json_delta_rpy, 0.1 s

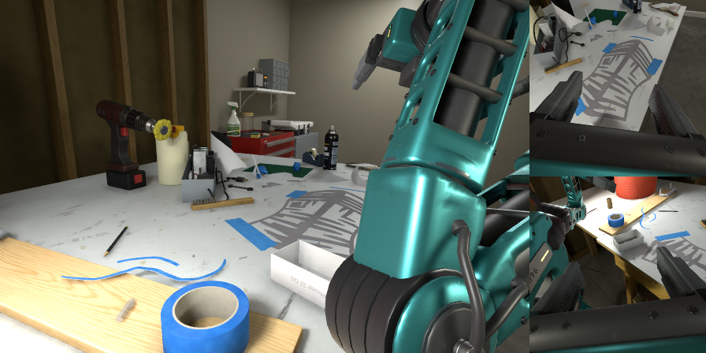R 288 -62 348, -8 95 -30, 99 11 8, 94. L 268 332 345, 87 -27 -41, -39 -89 -24, 85. Camera -122 661 315, 92 -31 -24, -31 -95 2

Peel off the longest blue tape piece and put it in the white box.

{"left": {"position": {"x": 14.6, "y": 11.4, "z": -7.2}, "rotation": {"roll": -0.2, "pitch": 0.5, "yaw": 1.2}, "grip": 0.83}}
